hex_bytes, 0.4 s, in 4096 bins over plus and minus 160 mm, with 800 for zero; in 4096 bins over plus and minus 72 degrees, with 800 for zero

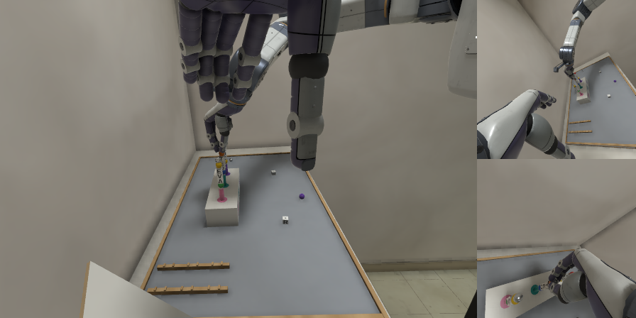R -65 221 609, 0 100 0, -69 0 72, 2, tips 16 38 124, 23 51 124, 6 58 126, -10 43 56, -22 41 51. L 16 44 198, -11 97 23, 39 26 -88, 96, tips 15 12 123, 21 -106 124, 4 -106 125, -13 -107 122, -28 -104 102. Base. Camera 408, -3 39 92, 100 7 0

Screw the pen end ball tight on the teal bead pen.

7F58088017FF8007A3FFF7EC74D83C8058118098068A084B800800800800800800800800800800800800000800800800800800800800800800800800800800800800800800800
